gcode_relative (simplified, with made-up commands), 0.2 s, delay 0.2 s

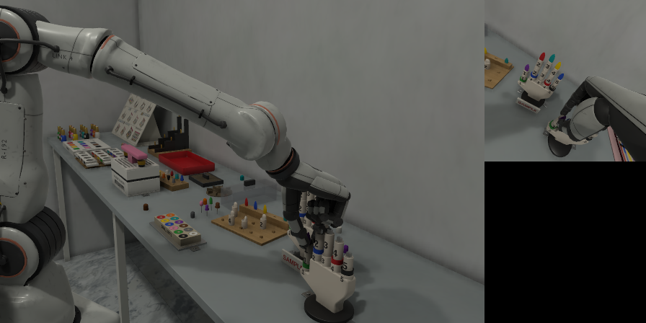R 428 -410 134, 10 -2 -99, 87 -48 10, 1, tips 20 51 176, 23 81 178, 9 64 89, -15 61 79, -31 59 72. Base. Camera -328 -705 508, 82 50 -26, 53 -85 2

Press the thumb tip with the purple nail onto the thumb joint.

G91 G1 X0.0 Y0.0 Z0.0 A0.0 B0.0 C0.0 S8.5
M100 (thumb) 0.8 -4.1 0.0
M100 (index) -0.3 5.2 -0.1
M100 (middle) 0.1 -1.0 2.2
M100 (ring) 0.4 -1.5 2.4
M100 (little) -0.7 -0.9 2.0
